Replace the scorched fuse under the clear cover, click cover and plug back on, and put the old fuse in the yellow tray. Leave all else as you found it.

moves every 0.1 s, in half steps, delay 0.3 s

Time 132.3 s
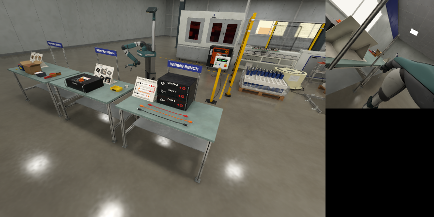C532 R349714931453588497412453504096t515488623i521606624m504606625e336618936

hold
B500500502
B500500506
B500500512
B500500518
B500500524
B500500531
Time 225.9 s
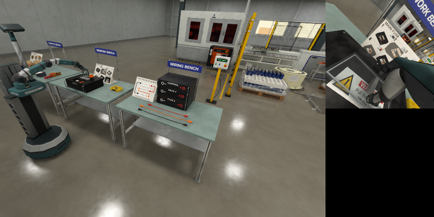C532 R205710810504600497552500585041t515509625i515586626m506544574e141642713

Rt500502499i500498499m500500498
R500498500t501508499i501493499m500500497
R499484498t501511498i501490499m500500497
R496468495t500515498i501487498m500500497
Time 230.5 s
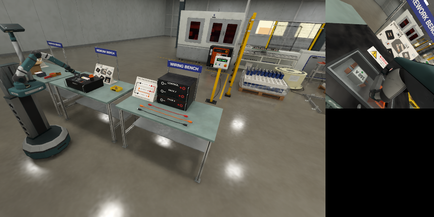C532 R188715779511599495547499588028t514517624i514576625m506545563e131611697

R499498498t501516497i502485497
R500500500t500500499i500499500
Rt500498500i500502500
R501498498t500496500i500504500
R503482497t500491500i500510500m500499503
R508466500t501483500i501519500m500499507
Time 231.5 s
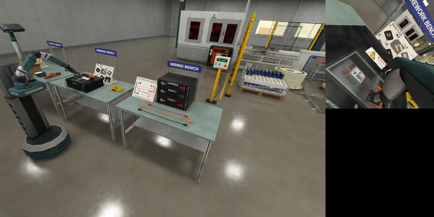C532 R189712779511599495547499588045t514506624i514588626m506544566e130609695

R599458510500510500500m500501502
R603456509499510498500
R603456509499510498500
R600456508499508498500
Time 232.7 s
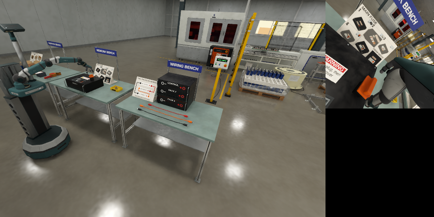C532 R235691784510599492560500580055t515499624i515594625m506544574e151636701

hold
hold
R500524500t500513500i500489500
R502546499500502500500
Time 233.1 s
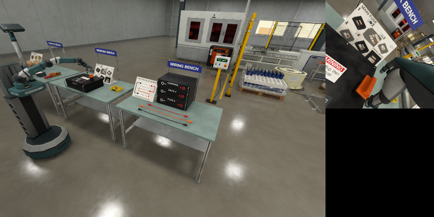C532 R236691784510599492560500580055t515499624i515594625m506544574e152638702

R502544499t500512500i500490500
R500524500t500511500i500489500
Rt500506500i500492500
R500502500500500500500t500502500i500498500
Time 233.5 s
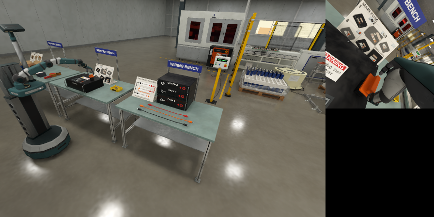C532 R236697784510599492561500580039t515510624i515584626m506544574e152638702

Rt501507499i501494499m500500497
R500498500t501514498i502487498
R496486499t501514498m500500497
R491472497t501519497i502483497m500500497
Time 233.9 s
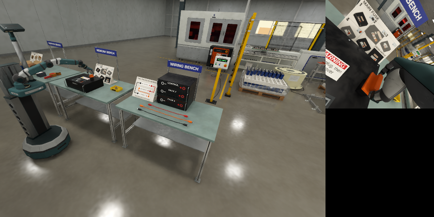C532 R236699784510599492561500580032t515514625i515579626m506544574e152639702

R470470490499496498500i501482497m500500497
R445478483499494498500m500500497
R422488475499492498500m500500497
R406494471498490499500
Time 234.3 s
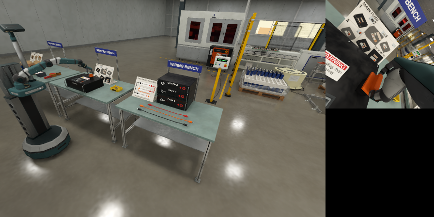C532 R235696783510599492560500580030t515516624i516578625m506544570e152637701

R400498471498488499500m500500497
R400498471498486499500
R413498474498488499500
R429500479498490499500m500501498
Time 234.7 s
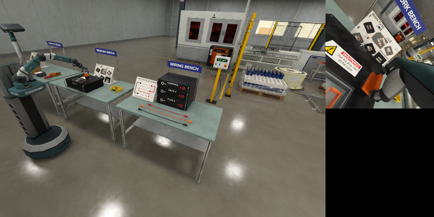C532 R219694778513599493555499584030t515516624i515577625m506544566e142618696

R455510488498494501500
R476518495
hold
hold
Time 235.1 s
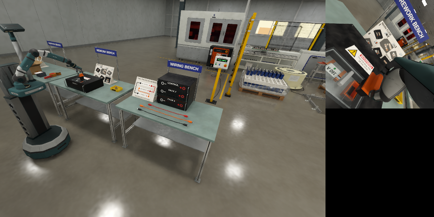C532 R202694773515599493548499588030t515516624i515577625m506545564e131606689

hold
hold
R500500500
hold
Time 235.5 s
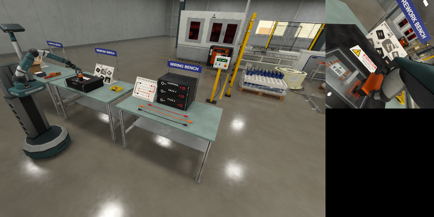C532 R200696773515599492548500588030t515516624i515577625m506545563e130605689

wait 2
R499500498
R499506498
R498510499
R498510499
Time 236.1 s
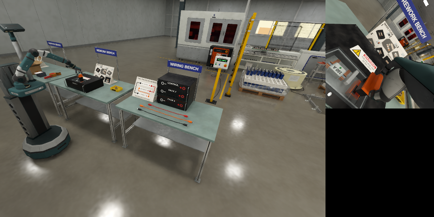C532 R200696773515599492548500588030t515516624i515577625m506545563e130605689

R498510501
R500510500
R500510500
R499510498
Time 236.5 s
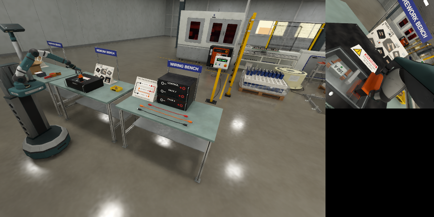C532 R200698773514599492548500588030t515516624i515577625m506545563e131606690

R499510498
R500512500
R500512500
R500510500
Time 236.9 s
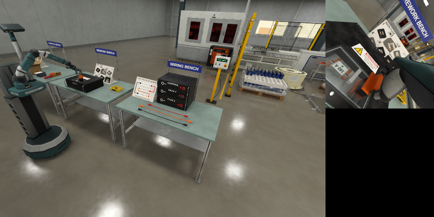C532 R200701773515599492548500588030t515516624i515577625m506545563e131606690

R499508498
R499508498
R499508498
R500504500
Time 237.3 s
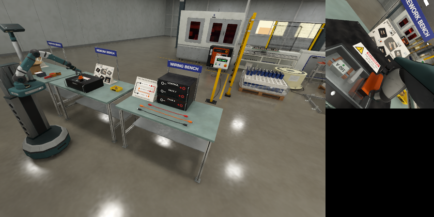C532 R200703773515599492548500588030t515516624i515577625m506545563e132607691

hold
hold
R500510500t502522496i503479496
R499522498t503531492i504470492
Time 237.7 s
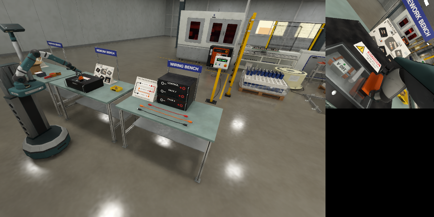C532 R200705773515599492548500588030t515516624i515577625m506545563e132608691

R499530498t503532491i504469491
R499538498t503533491i503468491
R500546500t504532491
R498550501498498501500
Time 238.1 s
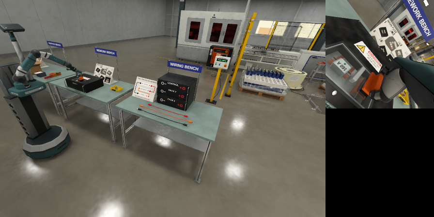C532 R200707773515599493548499588029t514517624i516577625m506545563e133609692

R498550499
R498544501
R498528501
R496516501
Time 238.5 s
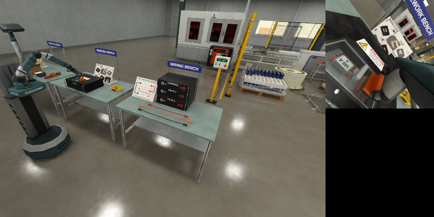C532 R200712772516599493547499588029t512517624i513577625m506545563e134611694

R498504501
R498494501
R496492501
hold
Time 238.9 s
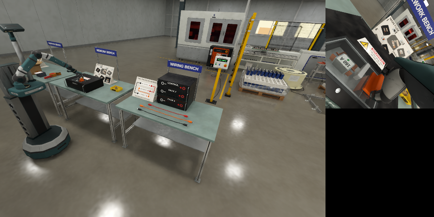C532 R200713772515599493547499588030t513516624i514576625m506545563e135611694

hold
R498498501t503525495i504476495
R498500501t501509499i501492499
R498502501t500499500i500501500
R498498501t500497500i500503500
R498482501t501495500i500505500
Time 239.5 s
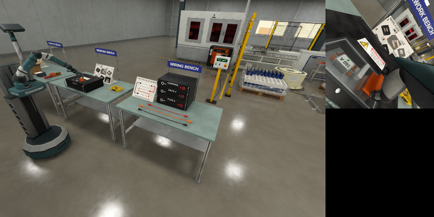C532 R200712772515599492547500588030t513516624i514577625m506545563e134611694

R499462498t502484500i501516500m500499505
R496438493t502485500i501515500m500500506
R490422486t501490500i501510500m500500506
R478420473t501497500i501502500m500500506
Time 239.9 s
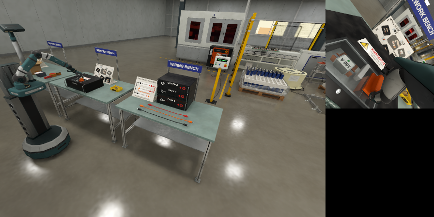C532 R200711773515599492547500588035t513513624i514580625m506545563e134610693

R465426460t501500500m500499505
R459432452m500499504
R459438452
R470454463
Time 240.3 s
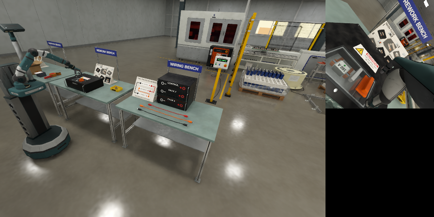C532 R198697770515599492547500588056t514498624i515595625m506544570e129603687

R480472475
R490488488
hold
hold
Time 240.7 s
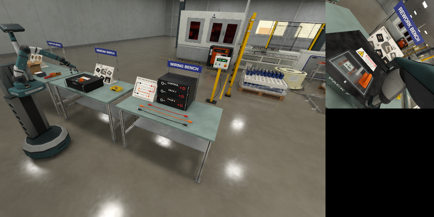C532 R190684761516599493547499588055t515499624i515594625m506543574e120594677

hold
hold
hold
hold
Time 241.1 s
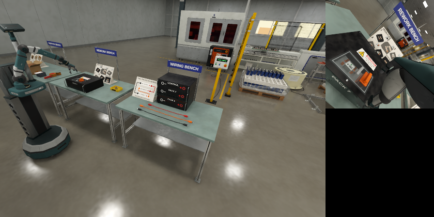C532 R189683759515599492547500588055t515499624i515594625m506543574e118593675

hold
hold
hold
hold
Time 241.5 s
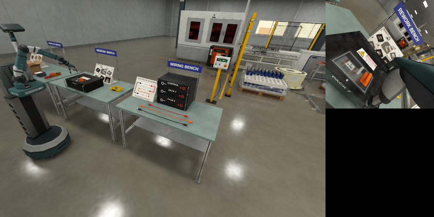C532 R189683759515599492547500588055t515499624i515594625m506543574e118593675

hold
hold
hold
hold
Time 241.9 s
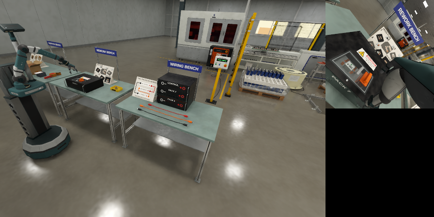C532 R189683759515599492547500588055t515499624i515594625m506543574e118593675

done
